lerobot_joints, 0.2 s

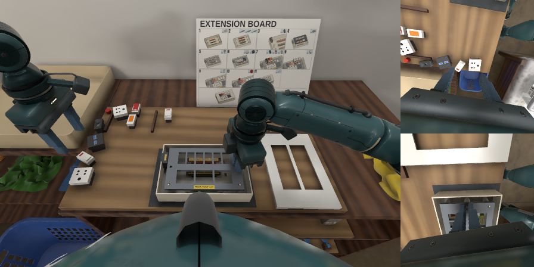R joints 62 33 -72 116 69 -100 156, 378 -98 77, 0 1 -100, -98 -18 -1, 8. L joints 94 68 -91 116 93 -91 -48, 398 297 164, -1 -1 -100, -99 11 0, 58. Torso joints 381. Base. Head 0 49. Camera 107 0 506, 66 0 -75, 0 -100 0
{"right_j1.pos": 62.1, "right_j2.pos": 33.4, "right_j3.pos": -72.4, "right_j4.pos": 115.8, "right_j5.pos": 69.4, "right_j6.pos": -100.2, "right_j7.pos": 156.1, "right_grip.pos": 7, "left_j1.pos": 93.7, "left_j2.pos": 68.0, "left_j3.pos": -91.2, "left_j4.pos": 116.4, "left_j5.pos": 92.6, "left_j6.pos": -91.4, "left_j7.pos": -47.6, "left_grip.pos": 53, "t1.pos": 380.7, "forward.pos": 0.0, "left.pos": 0.0, "turn_left.pos": 0.0, "pan.pos": -0.2, "tilt.pos": 48.8}

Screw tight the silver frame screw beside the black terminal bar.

{"right_j1.pos": 63.8, "right_j2.pos": 33.5, "right_j3.pos": -74.4, "right_j4.pos": 115.5, "right_j5.pos": 70.4, "right_j6.pos": -99.3, "right_j7.pos": 136.3, "right_grip.pos": 21, "left_j1.pos": 93.7, "left_j2.pos": 68.0, "left_j3.pos": -91.2, "left_j4.pos": 116.4, "left_j5.pos": 92.6, "left_j6.pos": -91.4, "left_j7.pos": -47.6, "left_grip.pos": 53, "t1.pos": 380.7, "forward.pos": 0.0, "left.pos": 0.0, "turn_left.pos": 0.0, "pan.pos": -0.3, "tilt.pos": 48.7}
